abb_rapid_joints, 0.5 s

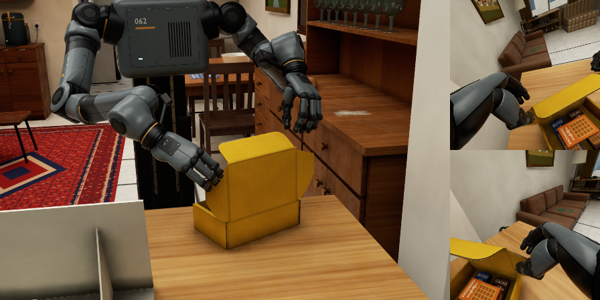R joints 39 20 -29 79 61 -54 24, 665 15 202, -20 63 -75, 95 32 1, 27, tips 16 25 123, 25 68 124, 6 68 124, -15 69 121. L joints 9 43 -12 125 27 -81 57, 561 254 266, 10 -26 -96, -95 -30 -2, 27, tips 17 -25 123, 25 -68 124, 6 -69 125, -15 -70 121. Torso joints 763. Base. Camera 1692 -204 589, -93 23 -30, 25 97 -3
T_ROB_R: MoveAbsJ [38.6,20.2,-28.7,79.1,61.4,-54.2,24.5], vmax, fine, tool0;
T_ROB_R: g_MoveTo 27.3;
T_ROB_R: Set_thumb [16.4,24.6,123.5];
T_ROB_R: Set_index [25.5,68.3,124.2];
T_ROB_R: Set_middle [5.6,68.4,124.0];
T_ROB_R: Set_ring [-14.6,69.2,121.0];
T_ROB_L: MoveAbsJ [9.4,42.6,-12.1,125.0,26.8,-80.8,57.1], vmax, fine, tool0;
T_ROB_L: g_MoveTo 27.4;
T_ROB_L: Set_thumb [17.1,-24.7,123.3];
T_ROB_L: Set_index [25.5,-68.4,124.4];
T_ROB_L: Set_middle [5.6,-68.9,124.7];
T_ROB_L: Set_ring [-14.6,-69.5,121.0];
Set_torso [763.0];
Set_base [0.0,0.0,0.0];

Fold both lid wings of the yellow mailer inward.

T_ROB_R: MoveAbsJ [40.7,23.0,-31.8,81.8,53.3,-57.8,28.2], vmax, fine, tool0;
T_ROB_R: g_MoveTo 27.5;
T_ROB_R: Set_thumb [16.7,24.0,123.5];
T_ROB_R: Set_index [25.2,68.5,124.2];
T_ROB_R: Set_middle [5.6,68.6,124.0];
T_ROB_R: Set_ring [-14.9,69.7,121.0];
T_ROB_L: MoveAbsJ [-1.7,39.5,0.6,116.4,41.1,-62.6,44.2], vmax, fine, tool0;
T_ROB_L: g_MoveTo 27.8;
T_ROB_L: Set_thumb [17.1,-24.4,123.5];
T_ROB_L: Set_index [25.4,-69.3,124.2];
T_ROB_L: Set_middle [5.6,-69.3,124.8];
T_ROB_L: Set_ring [-14.9,-69.6,121.1];
